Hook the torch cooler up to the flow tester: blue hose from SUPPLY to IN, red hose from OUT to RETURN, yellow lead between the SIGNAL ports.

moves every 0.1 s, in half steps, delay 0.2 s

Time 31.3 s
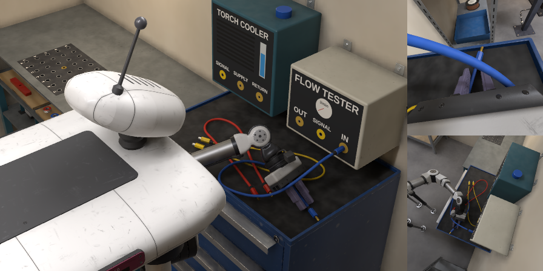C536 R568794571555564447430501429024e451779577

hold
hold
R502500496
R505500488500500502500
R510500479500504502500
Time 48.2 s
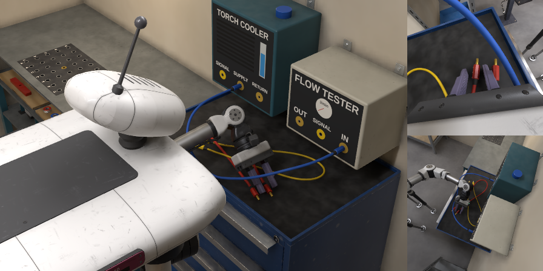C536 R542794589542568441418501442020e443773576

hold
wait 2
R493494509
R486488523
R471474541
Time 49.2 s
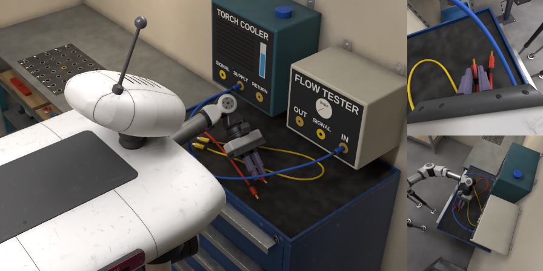C536 R534787601543568441419500441014e443767577

R481420524500458502500
R495418506500448500500
R498420500500446500500
R500422500500446500500e443460470
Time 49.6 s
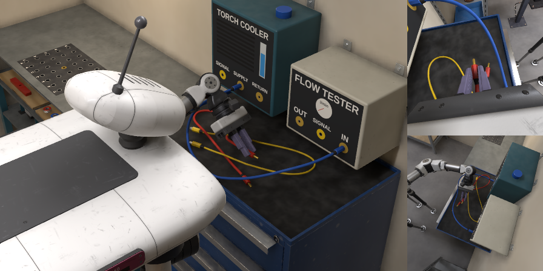C536 R530771607557568454437500422014e435760575

R500424502500446500500
R499434514500446500500
R495450530500446500500
R492472551500444498500
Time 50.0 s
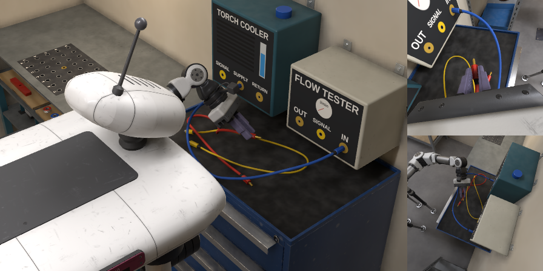C536 R529756609570569479471500404014e424751569

R491488569500444498500
R489498581500446500500
R487502585500446500500
R487504585500446500500
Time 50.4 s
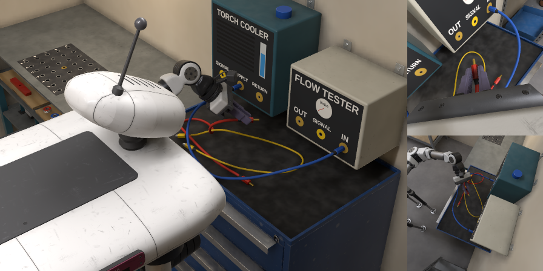C536 R528752622573568508511500401014e419745565

R487506585500444500500
R489506587500444502500
R493510586500448502500
R508526575502460502500
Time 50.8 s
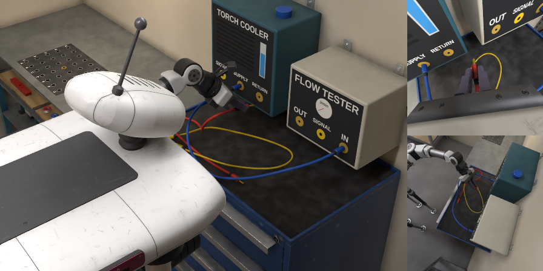C536 R525753640564568535548499412014e420737564

R522540561502476500500
R524540539500488500500
R516528522
R509516507
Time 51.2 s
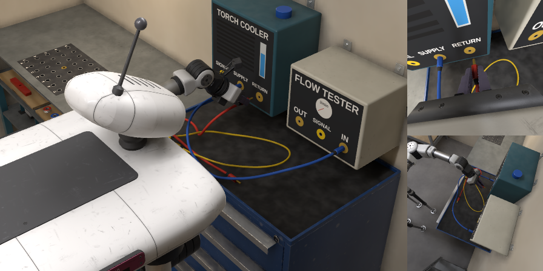C536 R528759652556568547564500424014e426733568

R504508504
hold
hold
hold
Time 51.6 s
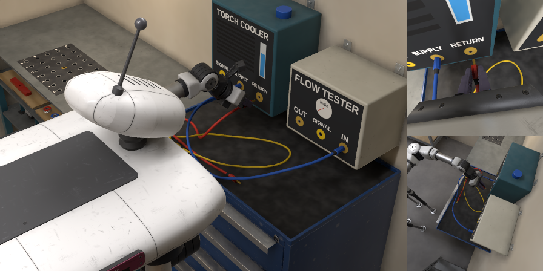C536 R529761653556568547565500424014e427734569

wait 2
R505498507
R511496513
R512496515500502502500
R512498515
R513498513
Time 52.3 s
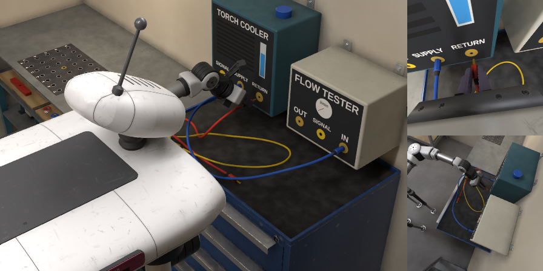C536 R531761655556568547565500424014e429734571

R511500511
R509500507
R509500507
hold
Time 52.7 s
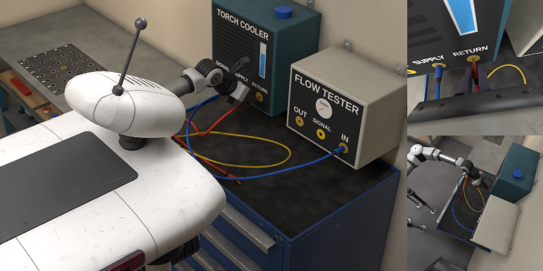C536 R533761658556569546564500423014e432734573

hold
hold
hold
hold
R511498507
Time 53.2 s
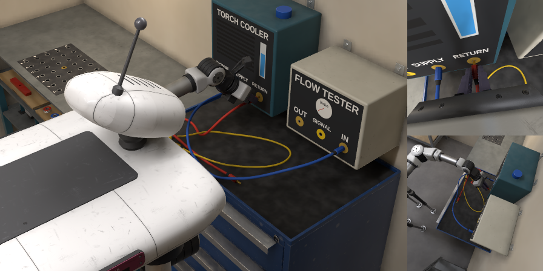C536 R534761658555569546564500423014e433734573

R519498514
R524498519
R524498519
R524500519
R520498516
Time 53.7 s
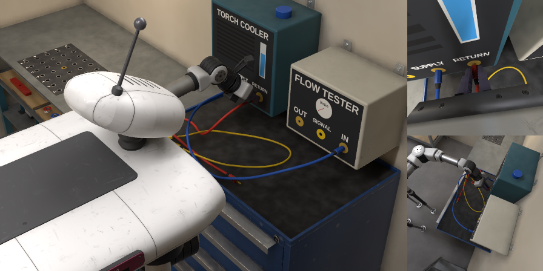C536 R535761660555571545564500423014e437734575

R513498511
R507498507
R502498500
R498498498
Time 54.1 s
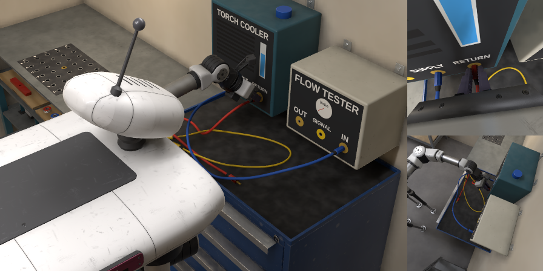C536 R536761660554571545564500423014e437734575

R498496496
hold
hold
R500498500500500500500
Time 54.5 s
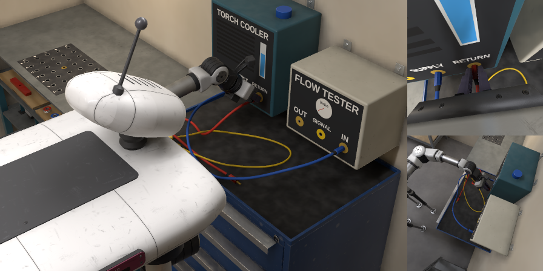C536 R536761660555569547564500423014e436734575

hold
hold
hold
R498498498500500500518
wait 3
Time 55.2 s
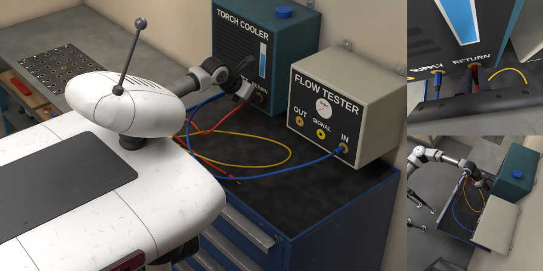C536 R536761660555569546564500423014e436734575

hold
hold
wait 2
R493492493
R482482484500500498496
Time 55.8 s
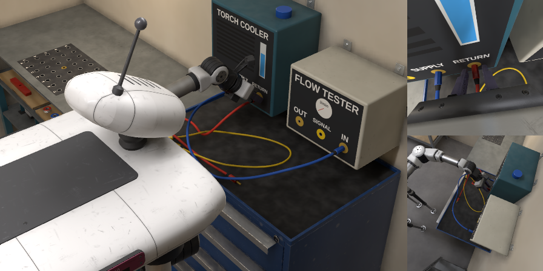C536 R536761660555569547564500423032e436734575

R465468468500506498500
R457460455500514500500
R460470445502528500500
R470488440502544500500
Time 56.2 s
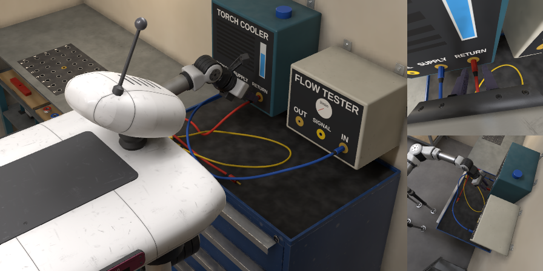C536 R530755654558569544561500421029e429733570

R476500441500552500500
R478502441500554500500
R478502439500554498500
R478502439500556500500
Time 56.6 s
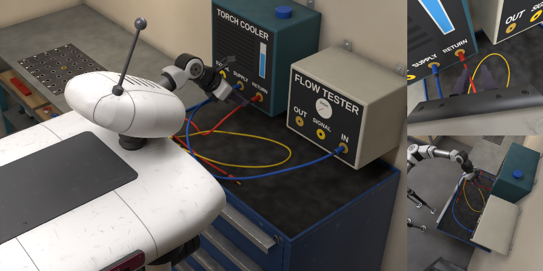C536 R524754642569569524532501405028e423741567

R478502441500556500500
R480502442500554500500
R480504442500554500500
R480504442500554500500
